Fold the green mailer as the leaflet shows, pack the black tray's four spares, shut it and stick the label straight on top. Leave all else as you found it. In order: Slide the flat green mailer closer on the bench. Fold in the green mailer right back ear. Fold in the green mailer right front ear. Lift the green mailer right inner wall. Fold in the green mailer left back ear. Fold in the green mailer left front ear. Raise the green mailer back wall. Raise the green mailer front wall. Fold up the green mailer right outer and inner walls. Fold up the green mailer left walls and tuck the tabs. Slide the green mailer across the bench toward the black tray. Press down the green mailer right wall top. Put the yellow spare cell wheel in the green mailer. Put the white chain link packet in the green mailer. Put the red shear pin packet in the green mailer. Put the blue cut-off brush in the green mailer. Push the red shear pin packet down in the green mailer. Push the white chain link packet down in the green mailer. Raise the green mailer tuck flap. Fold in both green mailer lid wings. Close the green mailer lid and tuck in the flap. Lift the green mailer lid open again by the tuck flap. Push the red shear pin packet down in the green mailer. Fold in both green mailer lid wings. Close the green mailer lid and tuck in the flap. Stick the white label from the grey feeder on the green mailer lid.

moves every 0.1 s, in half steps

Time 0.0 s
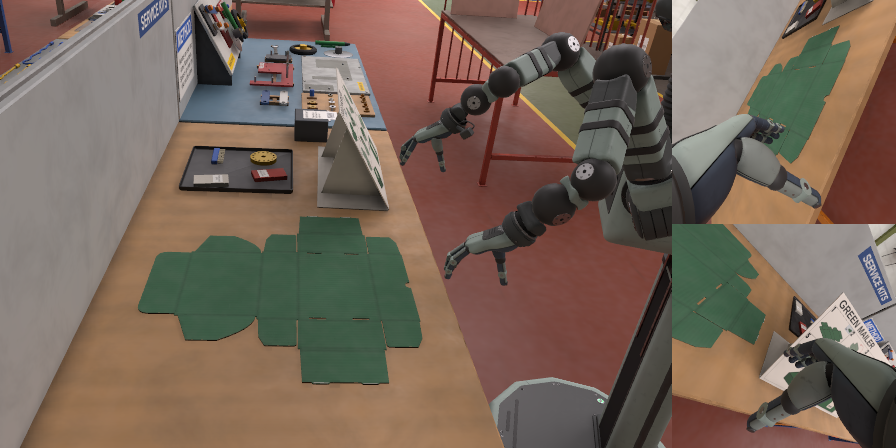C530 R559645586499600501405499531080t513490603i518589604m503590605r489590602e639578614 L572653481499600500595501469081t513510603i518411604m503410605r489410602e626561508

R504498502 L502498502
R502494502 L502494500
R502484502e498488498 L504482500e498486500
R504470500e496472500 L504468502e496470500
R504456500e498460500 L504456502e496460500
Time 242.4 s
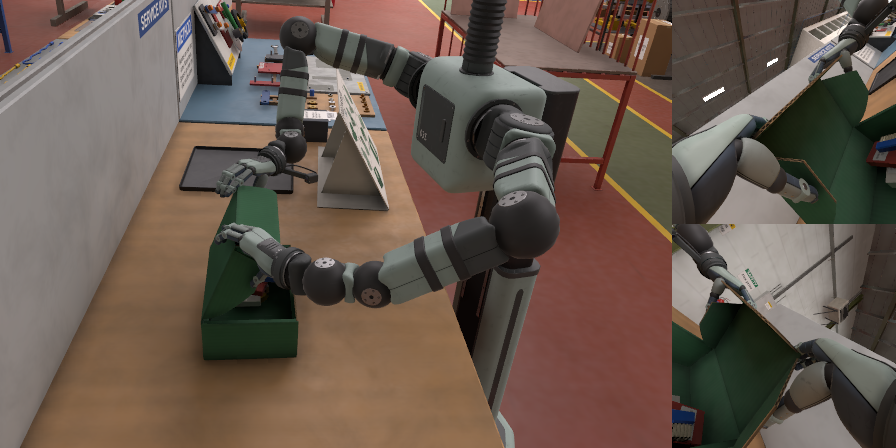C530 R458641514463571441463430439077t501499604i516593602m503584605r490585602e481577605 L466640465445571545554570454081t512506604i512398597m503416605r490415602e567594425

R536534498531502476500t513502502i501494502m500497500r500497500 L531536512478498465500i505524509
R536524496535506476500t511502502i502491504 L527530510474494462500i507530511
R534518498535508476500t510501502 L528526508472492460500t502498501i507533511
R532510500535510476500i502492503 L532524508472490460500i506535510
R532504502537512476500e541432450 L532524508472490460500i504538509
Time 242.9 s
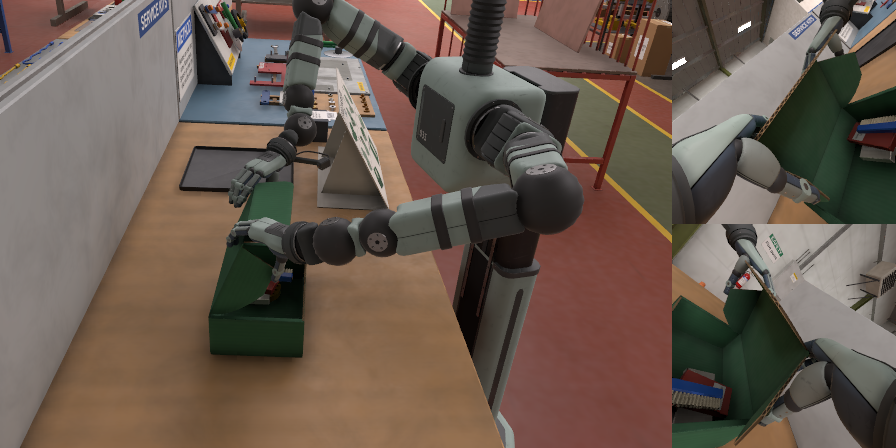C530 R465643516476590464448457427074t504499605i516590604m503581605r490582602e490557599 L472638466464589528572546448081t513508604i517401599m503416605r490415602e572584425

R526498498533516478500e542442442 L529526510472486460500t502496501i502541509
R518492493527520480500t508507501i501496502m500497500r500498500e544452437 L523528513472480462500i500541508
R513492487523526483500t508496500i501498501m500503500r500503500e542464432 L519532519476474465500i500535505
R513492479519530483500t510495499 L518536527480470465500t500496501i499529503
R514492471515530483500t514495500i500499500m500504500 L516540531480470465500
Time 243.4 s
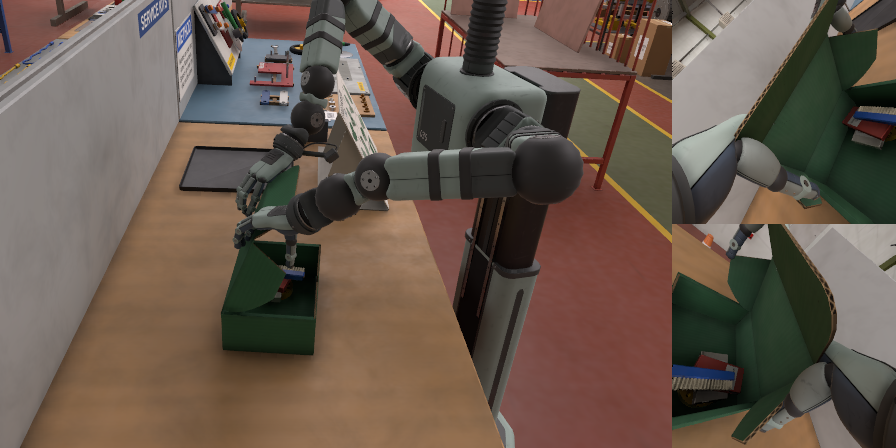C530 R469643515490599491429486431078t501492602i518583606m503583605r490584602e499546584 L476636468483598513589521459076t514505605i523415605m503416605r490415602e569574428

R514492467513528485500t517501502 L512540537476472467500
R498500502498496502500t517502502 L498500502500502500500t500499500i496528502
Rt519502502 L496500502500508506500t500499500i495528502
Rt511503501 Li497522500
Rt501503501 Lt501499500i496519500
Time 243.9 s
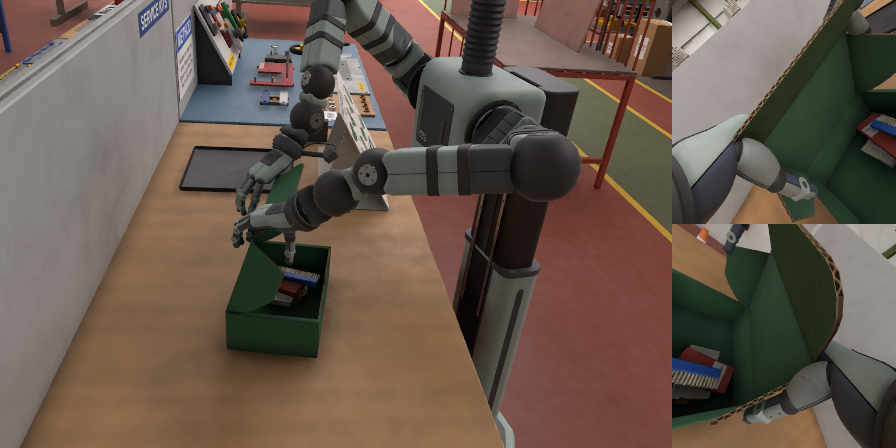C530 R469644515492599491427488433077t520492604i518581607m503584605r490585602e500546584 L475635468484597516590521463072t512504605i521423607m503416605r490415602e569574428

Rt497503501 Li496517500
Rt495502501 Lt501500500i496515500
Rt496502500 Li496514500
Rt497502500 Lt501500501i497513501
Rt498503500 Lt501500501i498511501
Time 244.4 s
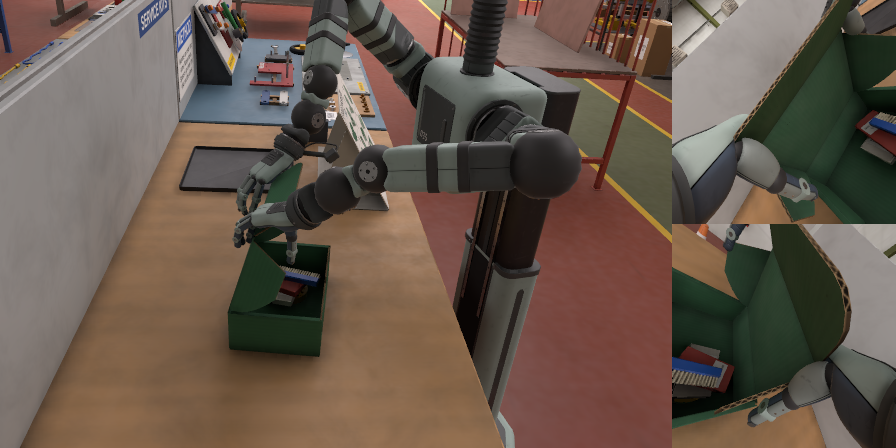C530 R470643515492599493426489433076t513493604i518581607m503584605r490585602e500546583 L476635468485598514591520463073t512505604i517423607m503416605r490415602e568573428

Li499510501
Li499509501
Lt502498501i499508501
Li499507500
Rt501499499 Lt503497501i500506500
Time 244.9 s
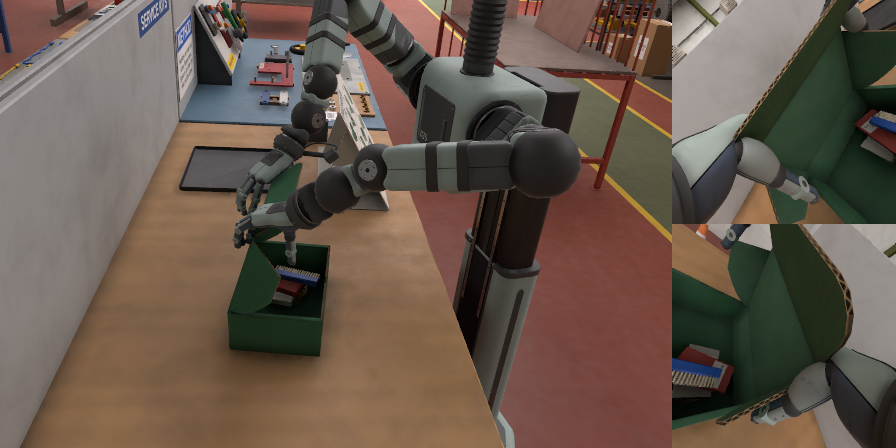C530 R470643515491599493426489433073t512496605i518581607m503584605r490585602e500546583 L476635468485598514591519463076t511507604i516422607m503416605r490415602e568573428

R500500504t502496499i500505498m500503500r500503500 L500508504t503500500i500501501m500497500r500497500
R497494510t502492498i500508497m500506500r500506500 L496502498t503504499i500500501m500495500r500495500
R493490518t502492499m500505500r500505500 L492498492t503505499i500497500r500495500
R491486519t501494499 L491494487t503504499i500499500
R493486522 L491490481i500499499m500499500
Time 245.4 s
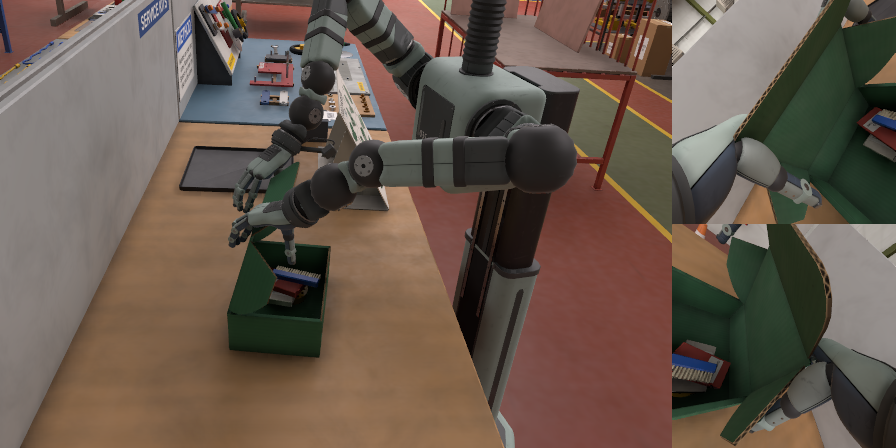C530 R468641518492599493426489434080t514488603i517585605m503589605r490590602e500544586 L474635466486598512591517463081t513511603i517415606m503411605r489410602e567572429

R494484526t499501501 L491486475i500499500
R496476530 L493478476t501499500i501498499
R498458530 L493462476i501497499
R500440530 L495446478i501496499
R500426528 L497430482t502498501i501496499
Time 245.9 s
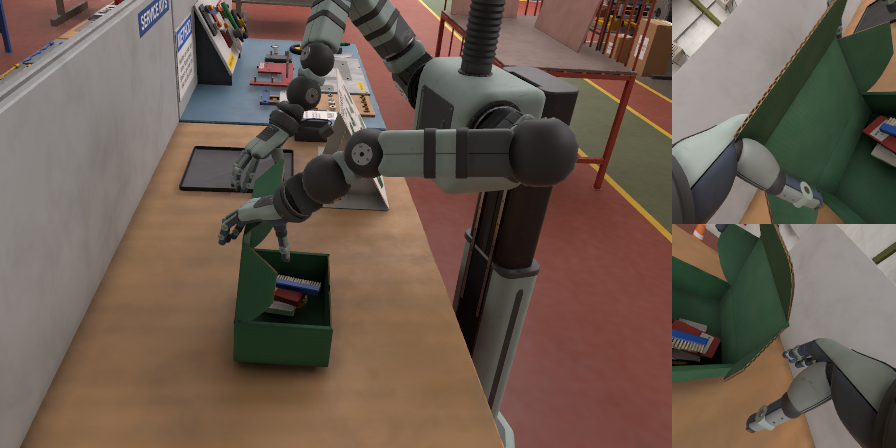C530 R466632525491599493426489434080t513489603i517586605m503590605r490590602e505539596 L472627459487599511592516463081t514512602i517414605m503411605r489410602e568569430

R494420526496500504500 L497420484502500504500
R480424525489498511500 L493420484503498510500t501497501
R466436526483498517500 L491432483505494518500t501496501
R455452523477498521500 L487452487506492526500
R451466521474496525500 L485472491508490531500t502497501
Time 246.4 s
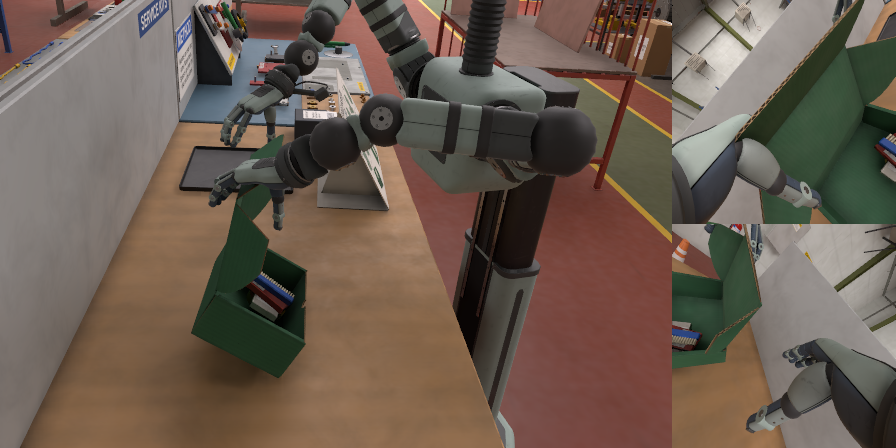C530 R459613531480596481429472435080t513489603i517586605m503590605r490590602e510536612 L469609454474596513590529467081t512511603i518411604m503411605r489410602e573567429

R451476519474496527500 L484484495508490533500
R451480517474496527500 L486488495508490535500
R451480517474496527500 L488488497508490535500t503497500
R451478517472498526500 L488488497508490533500
R451478519472498526500 L488490497508490533500t503497500
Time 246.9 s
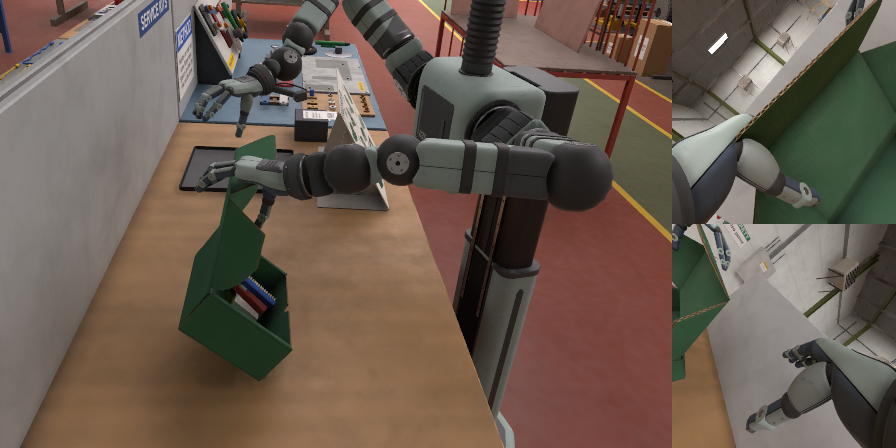C530 R445607534460583461441444442080t513489603i517586605m503590605r490590602e503548627 L464606452447583515580555477081t513509603i518411604m503411605r489410602e580577425

R451480519474496525500 L488490495508490533500t504498500
R451482517474496525500 L488490497506492532500t503499500
R461484516479498521500 L490492497506492528500
R481490511489500511500 L496494500
R498494504
